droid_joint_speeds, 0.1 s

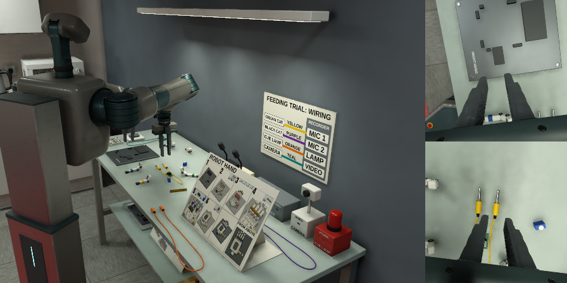R joints 93 1 -124 67 108 -62 3, 674 14 888, -2 -3 -100, 84 -54 0, 28. L joints 88 37 -103 99 76 -82 125, 639 235 945, 10 16 -98, 86 -51 0, 30. Torso joints 788. Base. Camera -859 -1070 1638, 83 43 -34, 47 -88 1

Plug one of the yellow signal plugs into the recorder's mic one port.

[-0.25, -0.05, -0.02, -0.20, -0.13, 0.08, -0.09, 0.78, 0.00, 0.00, 0.00, 0.00, 0.00, 0.00, 0.00, 0.76, 0.000, 0.000, 0.000, 0.00]
